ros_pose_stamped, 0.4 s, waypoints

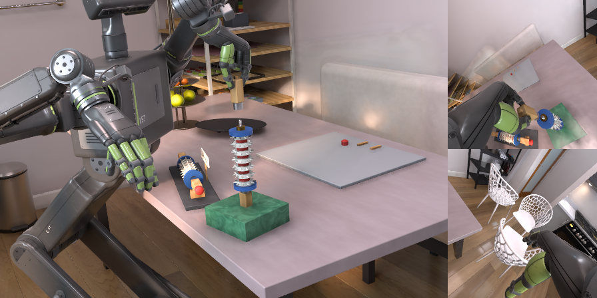R 299 -463 267, 0 0 -100, 94 -35 0, 96, tips 15 -12 123, 21 106 124, 4 106 125, -13 107 122, -28 104 102. L 380 -77 361, 0 0 -100, -49 -87 0, 9, tips 15 -30 124, 15 -63 125, 7 -45 63, -10 -43 56, -22 -42 51. Base. Camera 816 -1284 604, -35 89 -30, 93 35 -8
right_pose: {position: {x: 0.2987, y: -0.4627, z: 0.2669}, orientation: {x: -0.821, y: -0.571, z: 0.001, w: 0.003}}
right_gripper: {position: 0.0960}
right_thumb: {thumb_x: 0.0150, thumb_y: -0.0120, thumb_z: 0.1231}
right_index: {index_x: 0.0211, index_y: 0.1056, index_z: 0.1242}
right_middle: {middle_x: 0.0040, middle_y: 0.1063, middle_z: 0.1253}
right_ring: {ring_x: -0.0125, ring_y: 0.1067, ring_z: 0.1216}
right_little: {little_x: -0.0281, little_y: 0.1044, little_z: 0.1022}
left_pose: {position: {x: 0.3801, y: -0.0772, z: 0.3612}, orientation: {x: 0.968, y: -0.252, z: -0.002, w: 0.002}}
left_gripper: {position: 0.0092}
left_thumb: {thumb_x: 0.0153, thumb_y: -0.0296, thumb_z: 0.1243}
left_index: {index_x: 0.0153, index_y: -0.0629, index_z: 0.1251}
left_middle: {middle_x: 0.0069, middle_y: -0.0446, middle_z: 0.0626}
left_ring: {ring_x: -0.0101, ring_y: -0.0432, ring_z: 0.0559}
left_little: {little_x: -0.0219, little_y: -0.0416, little_z: 0.0514}
base: {forward: 0.0000, left: 0.0000, turn_left: 0.000}

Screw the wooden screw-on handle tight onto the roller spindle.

right_pose: {position: {x: 0.2984, y: -0.4626, z: 0.2670}, orientation: {x: -0.821, y: -0.571, z: 0.001, w: 0.002}}
left_pose: {position: {x: 0.3822, y: -0.0797, z: 0.3522}, orientation: {x: 0.969, y: -0.248, z: -0.002, w: 0.001}}
left_gripper: {position: 0.0000}
left_thumb: {thumb_x: 0.0171, thumb_y: -0.0468, thumb_z: 0.1194}
left_index: {index_x: 0.0178, index_y: -0.0465, index_z: 0.1203}
left_ring: {ring_x: -0.0102, ring_y: -0.0435, ring_z: 0.0557}
left_little: {little_x: -0.0213, little_y: -0.0408, little_z: 0.0516}
